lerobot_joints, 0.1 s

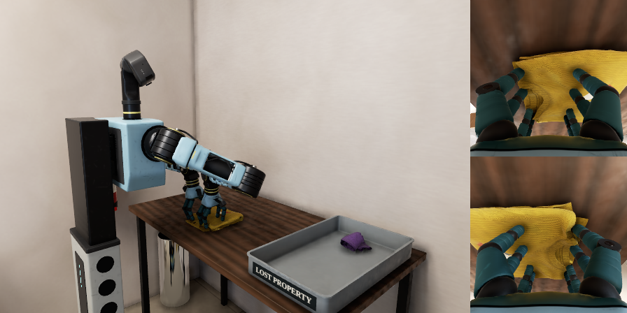R joints 60 36 -91 117 55 -77 -97, 364 -47 33, 10 14 -99, -99 -1 -10, 71, tips 18 -44 131, 19 44 131, -19 44 131, -19 -44 131. L joints 53 37 -84 119 -128 80 80, 361 53 32, 11 -14 -98, 99 0 11, 72, tips 18 44 131, 19 -44 131, -19 -44 131, -19 44 131. Torso joints 740. Base. Camera -402 -1123 562, 63 76 -18, 77 -64 0
{"right_j1.pos": 60.3, "right_j2.pos": 35.8, "right_j3.pos": -90.7, "right_j4.pos": 117.4, "right_j5.pos": 55.2, "right_j6.pos": -76.8, "right_j7.pos": -97.2, "right_grip.pos": 64, "right_thumb_x.pos": 18.3, "right_thumb_y.pos": -43.6, "right_thumb_z.pos": 130.9, "right_index_x.pos": 18.6, "right_index_y.pos": 43.7, "right_index_z.pos": 131.2, "right_middle_x.pos": -18.6, "right_middle_y.pos": 43.8, "right_middle_z.pos": 130.9, "right_ring_x.pos": -18.6, "right_ring_y.pos": -44.0, "right_ring_z.pos": 130.9, "left_j1.pos": 52.9, "left_j2.pos": 37.2, "left_j3.pos": -83.8, "left_j4.pos": 118.8, "left_j5.pos": -128.4, "left_j6.pos": 80.4, "left_j7.pos": 79.9, "left_grip.pos": 64, "left_thumb_x.pos": 18.3, "left_thumb_y.pos": 44.0, "left_thumb_z.pos": 131.2, "left_index_x.pos": 18.6, "left_index_y.pos": -43.8, "left_index_z.pos": 131.3, "left_middle_x.pos": -18.6, "left_middle_y.pos": -43.6, "left_middle_z.pos": 131.0, "left_ring_x.pos": -18.6, "left_ring_y.pos": 43.6, "left_ring_z.pos": 131.3, "t1.pos": 740.3, "forward.pos": 0.0, "left.pos": 0.0, "turn_left.pos": 0.0}

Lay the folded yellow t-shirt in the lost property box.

{"right_j1.pos": 60.0, "right_j2.pos": 35.7, "right_j3.pos": -91.1, "right_j4.pos": 117.2, "right_j5.pos": 54.2, "right_j6.pos": -76.5, "right_j7.pos": -96.9, "right_grip.pos": 64, "right_thumb_x.pos": 18.3, "right_thumb_y.pos": -43.8, "right_thumb_z.pos": 130.9, "right_index_x.pos": 18.6, "right_index_y.pos": 43.9, "right_index_z.pos": 130.8, "right_middle_x.pos": -18.6, "right_middle_y.pos": 43.7, "right_middle_z.pos": 130.6, "right_ring_x.pos": -18.6, "right_ring_y.pos": -43.8, "right_ring_z.pos": 130.6, "left_j1.pos": 52.6, "left_j2.pos": 37.0, "left_j3.pos": -84.0, "left_j4.pos": 118.4, "left_j5.pos": -128.9, "left_j6.pos": 80.0, "left_j7.pos": 79.9, "left_grip.pos": 64, "left_thumb_x.pos": 18.3, "left_thumb_y.pos": 44.2, "left_thumb_z.pos": 131.2, "left_index_x.pos": 18.6, "left_index_y.pos": -44.1, "left_index_z.pos": 131.3, "left_middle_x.pos": -18.6, "left_middle_y.pos": -43.9, "left_middle_z.pos": 131.0, "left_ring_x.pos": -18.6, "left_ring_y.pos": 43.7, "left_ring_z.pos": 131.2, "t1.pos": 740.3, "forward.pos": -0.1, "left.pos": 0.0, "turn_left.pos": 0.0}
